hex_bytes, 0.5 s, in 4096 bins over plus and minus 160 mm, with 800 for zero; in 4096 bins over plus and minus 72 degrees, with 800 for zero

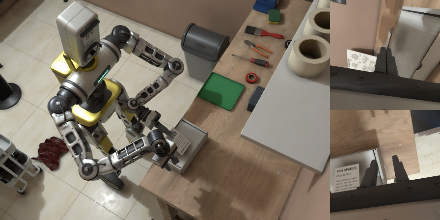R -96 1403 546, 20 97 -14, -58 0 -82, 32. L -105 1405 700, 77 34 -54, -28 94 20, 0. Base. Camera 1560, -7 86 50, 100 9 0

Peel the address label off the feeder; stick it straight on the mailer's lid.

7ED50F8F2800800800B597F09678CC8307FF7F9FFF800800800
